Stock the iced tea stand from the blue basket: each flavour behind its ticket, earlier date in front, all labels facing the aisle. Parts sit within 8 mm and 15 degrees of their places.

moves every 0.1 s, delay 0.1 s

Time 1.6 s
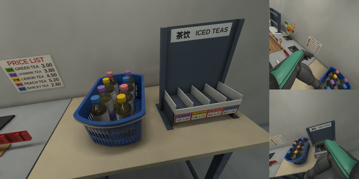C530 R561498286424563517523502597096t515488623i521606624m504606625r487607622l472604602e620541220 L420498300541552575588500452096t515512623i521394624m504394625r487393622l472396602e374531212 E518514

hold
R500497499 L500497499e500497497
R499490498e499490496 L499490498e500489492
R499481497501500500500e498480492 L499482497501500500500e499478488
R499473496e497473490 L499475496e498470488
R499470497e496470493 L499471497e497465491
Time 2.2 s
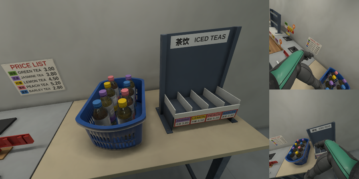C529 R561498288424562517523501597096t515488623i521606624m504606625r487607622l472604602e620543221 L421499302541551575587501451096t515512623i521394624m504394625r487393622l472396602e375533212 E518514

R500471499e496471495 L499471499e497465494
R500476501e497474494 L500475501e497468495
R500480502e497477492 L501479501e497472495
R500481501e497478492 L501481501e497473495
R501480500e497477492 L500480501e497472495
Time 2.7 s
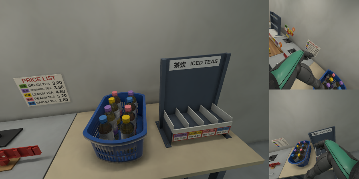C525 R564501294424562518523501597096t515488623i521606624m504606625r487607622l472604602e621545224 L424501310542552575587500451096t515512623i521394624m504394625r487393622l472396602e375531217 E518514

R501479501e497476493 L500479501e497471495
R501479502e497476494 L501479501e497470496
R501482502e498477492 L501482502e497471495
R501489502e499482490 L501488503499500500500e498475494
R501496502499500500500e500491494 Le500485496
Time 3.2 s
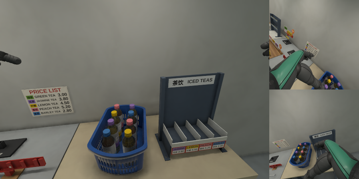C522 R566505301424563518524501597096t515488623i521606624m504606625r487607622l472604602e621547227 L426506317542552575587500451096t515512623i521394624m504394625r487393622l472396602e376531222 E518514

L500500501
hold
hold
hold
hold
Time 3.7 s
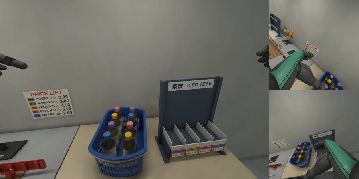C521 R567507303424563517524502597096t515488623i521606624m504606625r487607622l472604602e621547226 L426508319542552574587500451096t515512623i521394624m504394625r487393622l472396602e376530221 E518514

R500499499 B504500505
B510500513
B518499523
B526499531
B533499539
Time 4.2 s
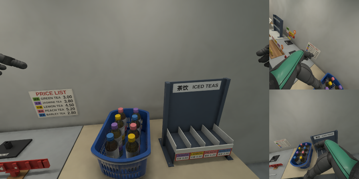C521 R567507303424563518524501597096t515488623i521606624m504606625r487607622l472604602e621547224 L426507319542552574587500451096t515512623i521394624m504394625r487393622l472396602e376530222 E518514

B538500545
B541500551
B544500554
B545500556
B545500555
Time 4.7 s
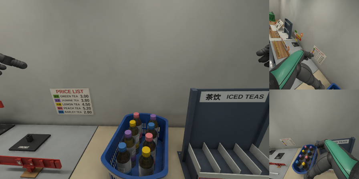C521 R567507303424563517524502597096t515488623i521606624m504606625r487607622l472604602e621547221 L426507319542552574587500451096t515512623i521394624m504394625r487393622l472396602e375530222 E518514

B543500553
B540500549
L499499499 B535500544
B530500537
B524500529
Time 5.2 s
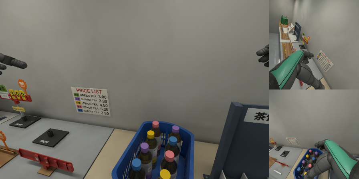C521 R567507303424563517523502597096t515488623i521606624m504606625r487607622l472604602e621547222 L426507319542552574587500451096t515512623i521394624m504394625r487393622l472396602e375530221 E518514

B517500520
B508499511
hold
hold
hold
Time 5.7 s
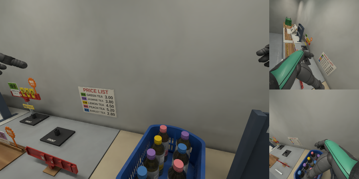C521 R567507303424563517523502597096t515488623i521606624m504606625r487607622l472604602e621547226 L426507319542552574587500451096t515512623i521394624m504394625r487393622l472396602e376530221 E518514

hold
hold
hold
hold
hold
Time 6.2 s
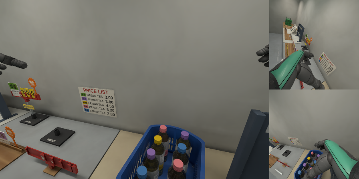C521 R567507303424563517524502597096t515488623i521606624m504606625r487607622l472604602e621547226 L426507319542552574587500451096t515512623i521394624m504394625r487393622l472396602e376530221 E518514

E497502
E480515
E453535
E431551
E429553
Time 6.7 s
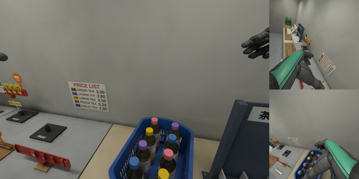C526 R559505309423563510514502599096t515488623i521606624m504606625r487607622l472604602e621545238 L418505311534552578591500460096t515512623i521394624m504394625r487393622l472396602e377528209 E513519

E449538
hold
R500500500
hold
hold
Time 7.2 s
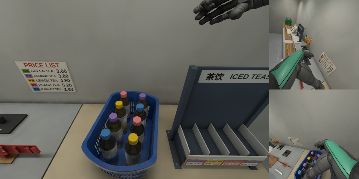C535 R539501321422563493492502600096t515488623i521606624m504606625r487607622l472604602e615541265 L401501293517552584598500480096t515512623i521394624m504394625r487393622l472396602e383524185 E500528

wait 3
Lr500502500
Li501500500m501500500r500520501l501508504
Li502500500r501552487l503537506
Lm502500500r502563458l507561486
Li502500500r502544447l507556457
Lr502516459l505528452
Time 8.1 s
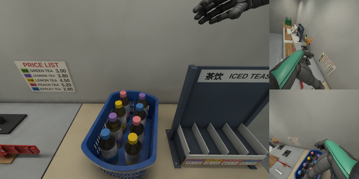C535 R539501321422563493492502600096t515488623i521606624m504606625r487607622l472604602e615541265 L401501293517552584598500480096t515512623i523395624m505394625r489454597l475447601e383524184 E500528

Lr501502485l501504470
Lr500500498l500499493
Lr500500498l500500498
Rr500499500 Lr500500498l500500498
Ri501500500m501500500r500480501l501492504 Lr500500498l500500498
Ri502500500m502500500r501448487l503463506 Lr500500498
Rr502437457l507439486
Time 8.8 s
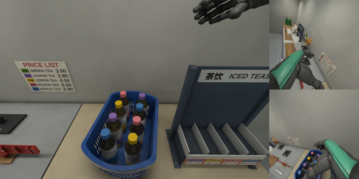C535 R539501321422563493492502600096t515488623i521606624m504606625r487602622l472603603e615541265 L401501293517552584598500480096t515512623i524395624m506394625r490460568l479461560e383524184 E500528

Ri502500500r502456447l506444457
Rr502484459l505472452
Rr501498486l501496470
Rr500500498l500501493
Rr500500498l500500498
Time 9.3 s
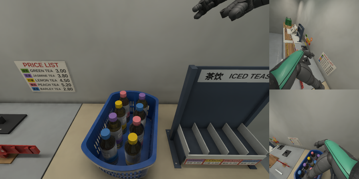C535 R539501321422563493492502600096t515488623i524605624m506606625r490540569l479539562e615541265 L401501293517552584598500480096t515512623i524395624m506394625r490460566l479461560e383524184 E500528

R498499499500500501500r500500498l500500498
R495497498499499503500r500500498l500500498
R489495496498497506500r500500498e499500501
R484492494496496510500
R479489492494495514500e500501500
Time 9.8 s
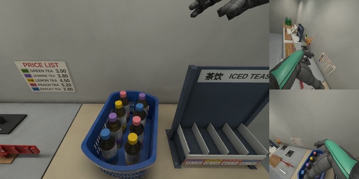C535 R536500320419558490489503599096t515488623i524605624m506606625r490540567l479539560e614541266 L401501293517552584598500480096t515512623i524395624m506394625r490460566l479461560e383524184 E500528

R475486489492494518500e500501500
R472481486489493521500e500501500
R471477484486492525500e499502501
R472473483482491528500e498503502
R475470483478490530500e498504502
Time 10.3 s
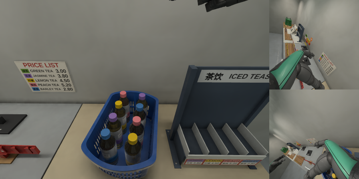C535 R521489313407522471474515595096t515488623i524605624m506606625r490540566l479539560e614542266 L401501293517552584598500480096t515512623i524395624m506394625r490460566l479461560e383524184 E500528

R479465484473489532500e498504502
R484463487468488534500e497504503
R490463493463487535500e497505503
R496464503459486536500e497505503
R502469513454486536500e497505503
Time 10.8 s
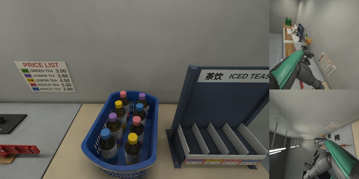C535 R513468306423450462440537571096t515488623i524605624m506606625r490540566l479539560e613544268 L401501293517552584598500480096t515512623i524395624m506394625r490460566l479461560e383524184 E500528

R507476525450486536500e497506503
R510486534446486536500e496506504
R510496542444486535500e495504505
R507507545444485534500e494503507
R503516544444486534500e492501509
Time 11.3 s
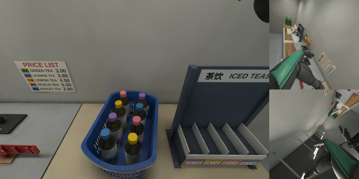C535 R519458324476406523405528516096t515488623i524605624m506606625r490540566l479539560e611546270 L401501293517552584598500480096t515512623i524395624m506394625r490460566l479461560e383524185 E500528

R497527540444488532500e491499511
R491536534445489529500e489497512
R486547527446491527500e489496512
R482554518447493524500e488494512
R480562509448496520500e488494512
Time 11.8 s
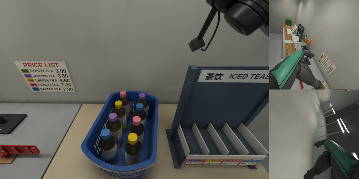C535 R516477344503463593403476493096t515488623i524605624m506606625r490540566l479539560e606545275 L401501293517552584598500480096t515512623i524395624m506394625r490460566l479461560e383524184 E500528

R479564499450499516500e488494512
R481566490452502513500e488493511
R484564481455504509500e489493510
R489561475458506506500e490494509
R493555470462507502500e490494508
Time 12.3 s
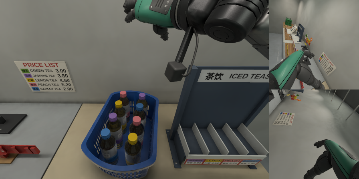C535 R506514340504546589412459525096t515488623i524605624m506606625r490540566l479539560e600542281 L401501293517552584598500480096t515512623i524395624m506394625r490460566l479461560e383524184 E500528

R498548468467508499500e490494507
R501541468471509497500e491494507
R504535469475510496500e491495507
R505529472479509495500e492495506
R507522476483507495500e494495504
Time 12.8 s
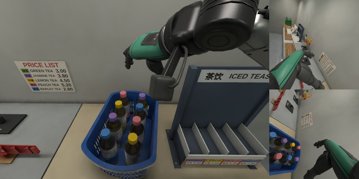C535 R507538323516584552418482555096t515488623i524605624m506606625r490540566l479539560e595540284 L401501293517552584598500480096t515512623i524395624m506394625r490460566l479461560e383524185 E500528

R507517479487506495500
R506512484490505495500
R504508489493504496500
R502504494
hold
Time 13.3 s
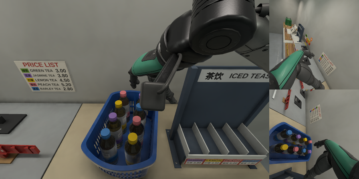C535 R510545314527590533423500564096t515488623i524605624m506606625r490540566l479539560e593538286 L401501293517552584598500480096t515512623i524395624m506394625r490460566l479461560e383524185 E500528

hold
Ri500498501 L501500501499501500500t500499500i500501500m500501500
Rt500506501i500491501m500494500 L507503506496506501500
Rt500511501i500486501m500488500 L515508513493512502500t500498501i500503501m500503500
Rt500511501i500488500m500488500 L524513523488519504500t500497501m500503500
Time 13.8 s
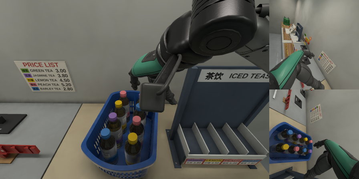C535 R510546313527590533423500564096t515491624i524599626m506603625r490540566l479539560e593538286 L403502294521555581597500475096t515511623i524396624m506395625r490460566l479461560e382523186 E500528

Rt500512500i500490499m500488500 L531516530485525507500t500495501i500504501
Rt500513500i500489500m500488500 L536517534484528509500t500495501
Rt500513500i500488500m500488500 L536517533485528510500t500487503i500506502m500505501r500499498l500500498
Rt500512500i500494500m500488500 L529514526489522508500t500497500i500503500m500505500r500499500l500499500
Rt500505500i500495500m500495500 L519511518493515506500i500503500l500499500e498493524
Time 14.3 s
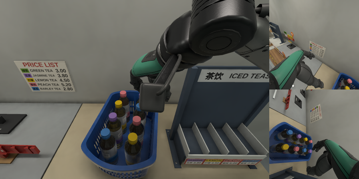C535 R510546313527590533423500564057t515510624i524581625m506584625r490540566l479539560e593538286 L420511308541577549577500436087t515502626i524401626m506399626r490460565l479461559e374522210 E500528

Rt500503500m500495500 L516507514495512505500t500493501i500503500m500504500r500500499e509464489
Rt500501500m500498500 L518505512495512506500t501473501i499510501m500512500r500500497l500500498e513454484
Rt500499500m501499500 L522507514495514507500t500499500i500494498m500503500r500501500l500501500e516457495
Rt500503500i500498500m500498500 L528513523493519511500t500507498i501491497e520454509
Rt501514498i499493499m500493498r500501498l500501498 L535517531492525514500t499513498i501491497m500498500r500500502e523451523
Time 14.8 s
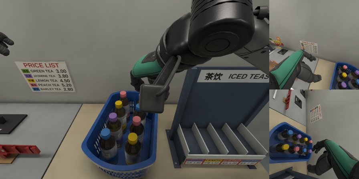C535 R510546314527590533423500564048t515514624i524577625m506578625r490540566l479539560e593538287 L429517315541586530559500419064t515489627i523412629m506409626r490460565l478461559e377509215 E500528

Rt500501500i500499500m500499500r500501500l501500500 L539519530492528516500i501499497e524457533
Rt500498500i500502500m500502500l501500500 L538519523494529517500t500499500m500504500
Rt499494501r500500501l500500501 L534520514496529518500t500498500
L530520506498529518500i500504499m500505500
L527520499499529518500m500504500
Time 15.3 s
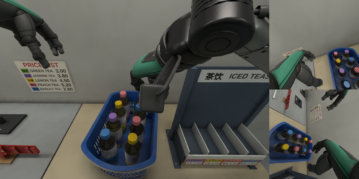C535 R510546313527590533423500564046t515517624i524577625m506577625r490541566l479539559e593538286 L446527325520598502513500401073t515497625i524408625m506410625r490460566l478461559e388490229 E500528

L525520495501528518500t500498499i500505500m500505500
L524521493503528518500i500504500m500504500
L524522492505528518500t500494500i500504500m500505500
L524521492507528517500t500495500i500505500
L523521491508528516500t500494500i500505500m500505500
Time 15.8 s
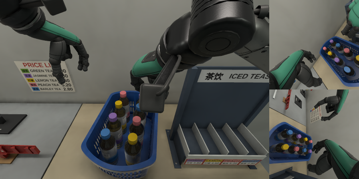C535 R510546313527590533423500564046t515516625i524577625m506578625r490540566l478539560e593538286 L457538323488599505463500407062t515493624i524416626m506417626r490460566l478461559e393486238 E500528

L522521491509529515500t500496500i500505500
L521520491510527513500t500495500i500505500m500504500
L517516493509522510500t500495500i500503500
L511512495507515507500
L505506497504507503500t500492499i500505499m500505498r500500499l501499499
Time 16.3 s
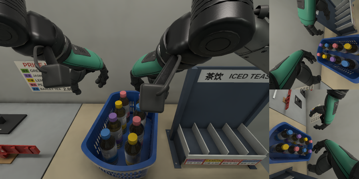C535 R510546313527590533423500564046t515516625i524577625m506578625r490540566l478539560e593538286 L467547320473592529426499433048t515486624i524422626m506422626r490460566l478461559e395485241 E500528

Lt500501500i500501500m500501500l501500500
Lt500500501i500499500r499500500
Lt500502501r500500501l500500501
hold
L497498501
L490496503501498500500
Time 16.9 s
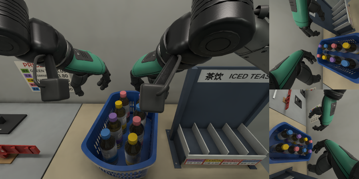C535 R510546313527590533423500564046t515516625i524577625m506578625r490540566l478539560e593539286 L468548319473591532424500435046t515484625i524423625m506423626r490460566l479461560e395485241 E500528

L482493505502495499500
L473490505503493499500e489507485
L465488505503491499500e486510480
L459486505503489498500e483514478
L455487504503487497500e480520478
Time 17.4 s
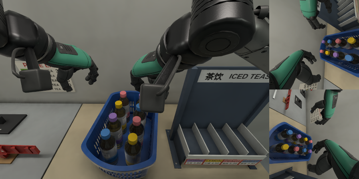C535 R510546313527590533423500564046t515516625i524577625m506578625r490540566l478539560e593539286 L457545322471590533430503429046t515484625i524423625m506423626r490460566l479461560e390489235 E500528

L453489503503487496500e479525477
L453494500502487495500e478532478
L456497498501488494500e478537481
L461502496500490493500e480541486
L469507496499492493500e482544492
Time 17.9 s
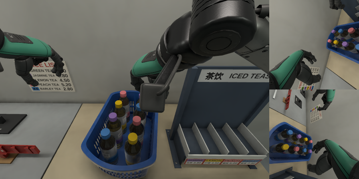C535 R510546313527591533423500564046t515516625i524577625m506578625r490540566l478539560e593538286 L434540322472591530448512416046t515484625i524423625m506423626r490460566l479461560e379504224 E500528

L480512497499494493500e486546500
L491515499498497493500e489548508
L503516500497500494500e493547518
L514515502496504496500e496545526
L524514503496507498500e501539534
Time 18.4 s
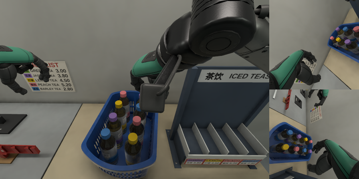C535 R510546313527590533423500564046t515516625i524577625m506578625r490540566l478539560e593538286 L427546321483595526456516412046t515484625i524423625m506423626r490460566l479461560e372528225 E500528

L532512503497509499500e507533539
L538507503498510502500e509525541
L541505502499511504500e513519543
L541501500500512506500e515510541
L540500498500512507500e515505538
